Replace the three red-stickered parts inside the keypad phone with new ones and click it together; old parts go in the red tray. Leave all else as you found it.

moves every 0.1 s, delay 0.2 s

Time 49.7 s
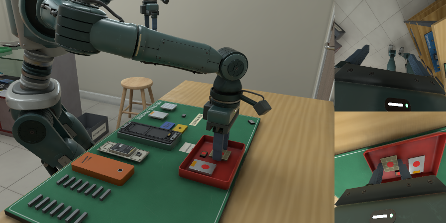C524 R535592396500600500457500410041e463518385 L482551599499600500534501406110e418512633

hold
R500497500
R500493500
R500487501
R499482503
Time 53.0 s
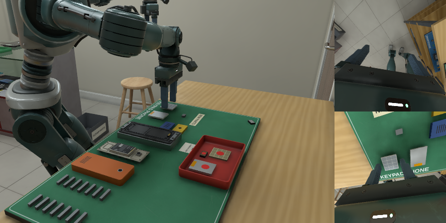C524 R504590468500600501457501410053e480522398 L482551599499600500534501406110e418512633

R500502500
hold
R500500500500500500484
hold
hold
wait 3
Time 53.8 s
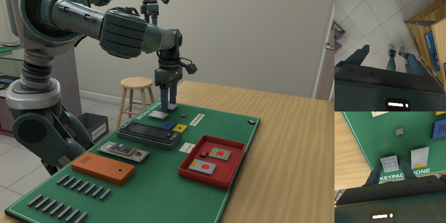C524 R504591468500600501457501410053e480523398 L482551599499600500534501406110e418512633

hold
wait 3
R500496500
R500491499
R498483496
R495478489
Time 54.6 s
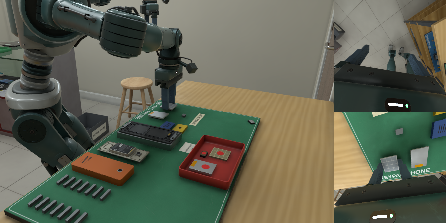C524 R504590468500600501457501409041e480523398 L482551599499600501534501406110e418512633

R489482475
R483490461
R480497453
R479499450
R478500449
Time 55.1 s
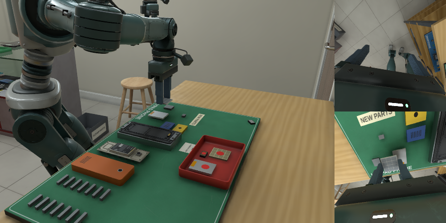C524 R499582455500600501457501410041e470518389 L482551599499600500534501406110e418512633

R478500450e439490480
R478500451e441494488
R480501455500500501500
R485505467
R491508480
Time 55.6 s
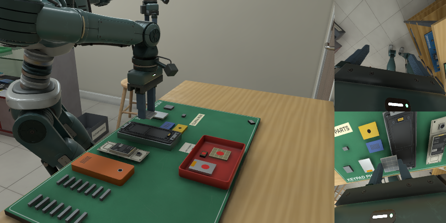C524 R488582428500600501458501409041e438513377 L482551599499600500534501406110e418512633

R497507491
R500504497
R501502500
hold
hold
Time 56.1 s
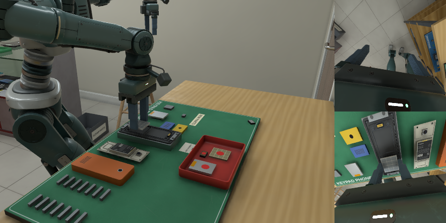C524 R485585421499600501458501409041e427511376 L482551599499600500534501406110e418511633

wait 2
R500502500
R499503500
R499505500
R500505500
R500505500
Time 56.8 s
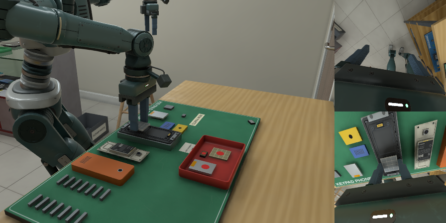C524 R484586421499600501458501409041e427511376 L482551599499600501534501406110e418511633

R500504500
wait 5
R500501500500500500510
R500501500500500500509
hold
hold
hold
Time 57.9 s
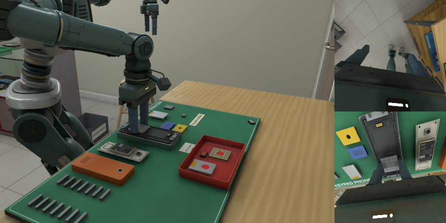C524 R484588421499600501457500410041e428511376 L482551599499600500534501406110e418511633

hold
R500498499
R500494499
R501491503
R503491509
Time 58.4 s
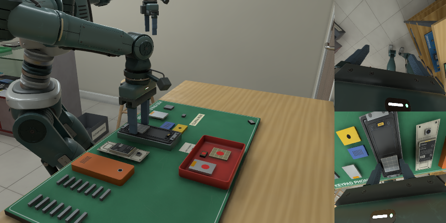C524 R485587421499600501457500409050e428511376 L482551599499600501534501406110e418511633

R508494519
R513497531
R516499540
R517500543
R517501542500500499500
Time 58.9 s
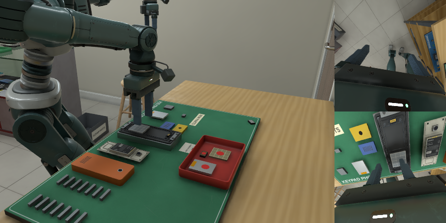C524 R488584429499600501457501409050e436512376 L482551599499600501534501406110e418511633

R515502538
R511506529
R506512517
R503513507
R501509502
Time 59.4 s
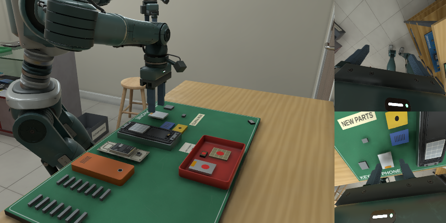C524 R495585449500600500457500409050e461517384 L482551599499600501534501406110e418511633

R500504500
hold
hold
R500500500
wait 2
R500503500
